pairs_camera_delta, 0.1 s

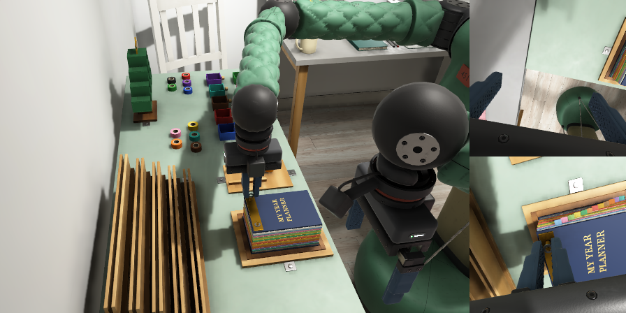R 35 74 847, -1 78 62, 99 -9 13, 11. L 184 132 524, 0 78 62, -16 -62 77, 110. Camera 684, 1 -78 -62

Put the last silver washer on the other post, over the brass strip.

R: position x=+0 y=+4 z=+3 rotation rx=-0.1 ry=+0.0 rz=+0.0 grip=-11
